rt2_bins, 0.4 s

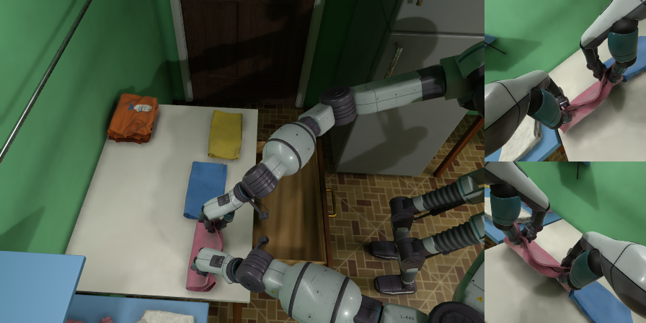R 927 233 867, 13 7 -99, 96 22 15, 2, tips 23 46 153, 31 68 155, 6 69 153. L 928 377 865, 15 -8 -99, -96 23 -16, 2, tips 23 -44 153, 30 -67 155, 6 -67 154. Base. Camera 817 755 1963, 3 -59 -81, -100 -7 1

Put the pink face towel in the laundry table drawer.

0 111 126 154 128 121 127 255 128 128 128 128 128 128 128 128 128 111 126 155 128 128 128 254 128 128 128 128 128 128 128 128 128 128 128 128
